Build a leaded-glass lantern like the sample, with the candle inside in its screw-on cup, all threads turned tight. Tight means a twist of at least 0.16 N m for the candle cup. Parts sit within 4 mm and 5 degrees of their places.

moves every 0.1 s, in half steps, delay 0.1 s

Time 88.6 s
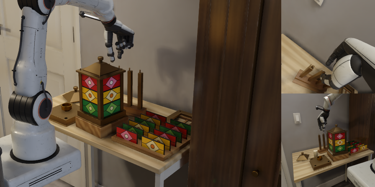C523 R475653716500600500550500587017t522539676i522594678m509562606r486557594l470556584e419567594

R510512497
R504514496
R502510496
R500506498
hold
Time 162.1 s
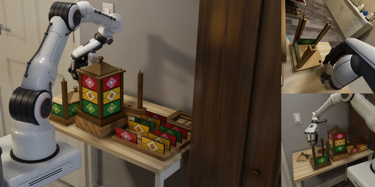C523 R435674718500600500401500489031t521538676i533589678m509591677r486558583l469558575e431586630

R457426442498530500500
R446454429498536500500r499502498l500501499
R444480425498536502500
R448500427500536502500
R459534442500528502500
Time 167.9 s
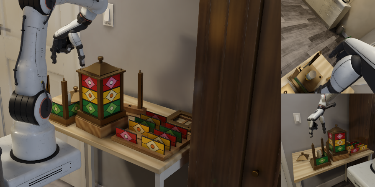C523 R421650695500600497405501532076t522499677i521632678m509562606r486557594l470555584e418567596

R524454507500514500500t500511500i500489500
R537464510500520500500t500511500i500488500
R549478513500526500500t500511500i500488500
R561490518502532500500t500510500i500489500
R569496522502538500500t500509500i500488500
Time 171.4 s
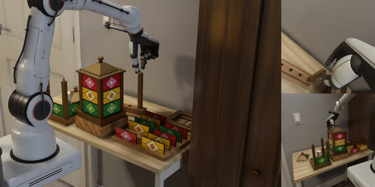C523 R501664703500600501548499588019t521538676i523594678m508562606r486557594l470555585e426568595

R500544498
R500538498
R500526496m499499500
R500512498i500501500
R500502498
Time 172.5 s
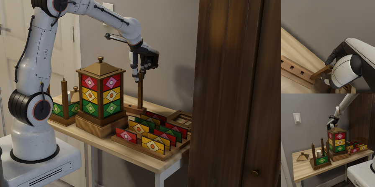C523 R501673703500600501549499587009t521545676i525589678m506562605r486557594l470555585e428569598

Rt500502500i501498499l500500499
Rt500506498i500494497m500500498r500500498l501500497
Rt501512496i500488496m501500495r500500496l501500496
Rt501515495i500486496r500500496l501501496
R498494498t502514496m501500495r500500496l501501496
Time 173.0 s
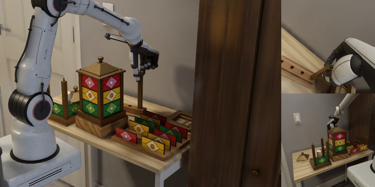C523 R501673703500600501549499587002t521550676i525583677m506562601r486557590l470556581e428569598

R498480498m501500496r500500496l501501496
R500462498i500487496m501500496r500500496
R500446498t502515496m501500496r499501496l500501497
R498442498m501500496r499501496l500501497
R492454498500504500500m501500496r500501496l500501497
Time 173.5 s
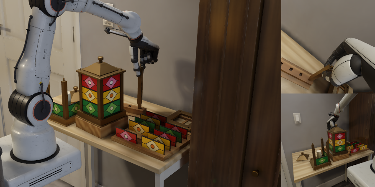C523 R501663703500600501549499587002t520550676i524583678m508562595r486557584l470557576e426568595

R484472501500508500500t503514495i501487495m501500496r500501496l500501497
R466486502500518500500m501501496
R450494505498528500500r499502498l500501498
R440496508500534500500
R440496508500534500500
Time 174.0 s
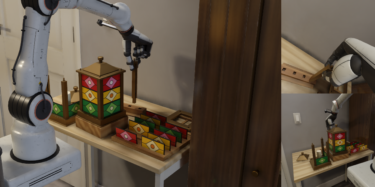C523 R491660705500600501565499576002t520550676i523583677m510563590r486559580l469559572e420567592

R438496506500534500500m500501499r500502499
R430496508498538498500
R424496510498542498500
R413496513498550500500
R397496514498560500500
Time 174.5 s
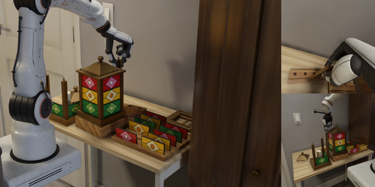C523 R472659707501600501590498545003t520550676i523583677m510564589r486561579l469559572e415566592

R387496515498566500500
R381496515498568500500
R381498515498568502500
R381498517496568502500
R383498515496566504500
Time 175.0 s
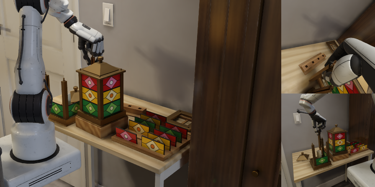C523 R441657712504600501598496482003t521550676i523583677m510564589r486561579l469559572e409572611

R391500514496560504500t502514496
R403500512496554504500
R422500509496544504500
R444504505498532504500
R466512502498518504500
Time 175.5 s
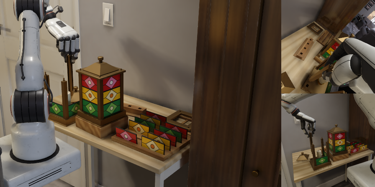C523 R417657715504600499580496440003t520550676i523583677m510564589r486561579l469559572e402583630

R482518499498508504500
R494522496
R498524496
R500524498500500502500
R500518498
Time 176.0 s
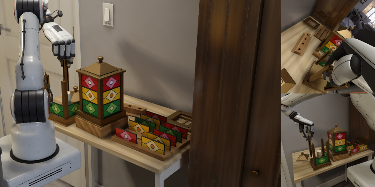C523 R415664715502600498578497437003t520550676i523583677m510564589r486561579l469559572e401585632

R502508498
Rt501514496
hold
hold
R500500498500506500500
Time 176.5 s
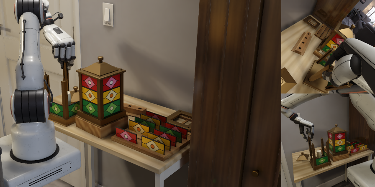C523 R415665715502600498578497437003t519550676i523583677m510564589r486561579l469559572e401585632

R498502500498510498500
R500504500498508498500
R500504498500504500500
R502504496500504500500
R500502498500504500500
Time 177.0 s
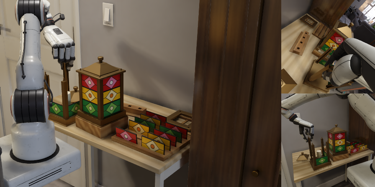C523 R415666716503600497573496432003t519550676i523583677m510564589r486561579l469559572e401588635

R500504498
R500506496500502500500
R502508494
R500506496
R500502498
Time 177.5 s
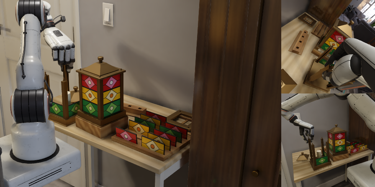C523 R415669715503600496572495431003t519550676i523583677m510564589r486561579l469559572e401588636

hold
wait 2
R502506498
R502514498
R500518496
R500514496
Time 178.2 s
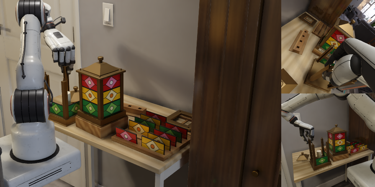C523 R415671716503600496572495431003t519550676i523583677m510564589r486561579l469559572e401589636

R500508496
hold
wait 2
Rt501507498i501493498
R500498498500498500500t499500500i500499500
Rt500499500i500501500
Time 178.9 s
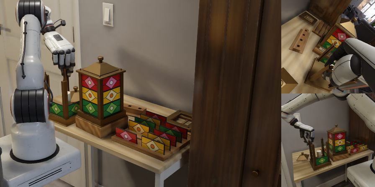C523 R415673715503600496573495431004t519549676i523584678m510564589r486561579l469559572e401589636

R500494498500500500500t500499500i500502500
R500484498t501498500i500502500
R502470498t500498500i499502500
R504450500t501492500i499508500m500497504r500498505l500498505
R508440506i499508500m500499505l500498504
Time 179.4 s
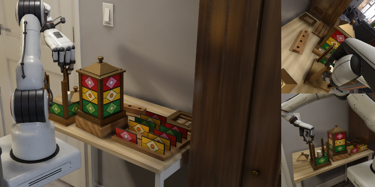C523 R415667716503600496573495431010t519545676i523588678m510563590r486560580l469559573e401588636

R513452509t502494500i499506500m499499510r500496506l501497508
R515474511m499500506r500498507l501499504
R510490507m500497507r500499506
Rm500498505r500500506l501500502
Rm500499505r500500503l500500502
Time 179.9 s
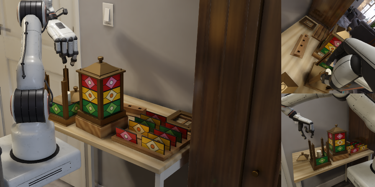C523 R418660718503600496573495431017t521539676i522595678m509560601r486557591l469556580e402589637

Rr500500503l500500502
Rt500499501i500500501m500501502l500500502
Rt500494502i500508502m499501507
Rt500478503i502520503m498504528
R500498496t501465502i506538501m497532560l501500501
Rt500455498i507541498m498577565l501500501
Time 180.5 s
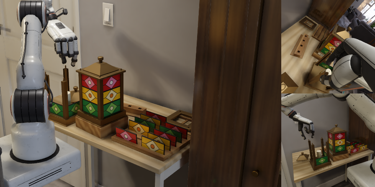C523 R418660718503600496573495431039t521525679i523610681m508561623r486557594l469556583e402589637

Rt500466496i506527497m501574542l501500502
Ri507516497m503553513
Rm503523500
Ri503504499
R502498498t500503501i501496501m500498499
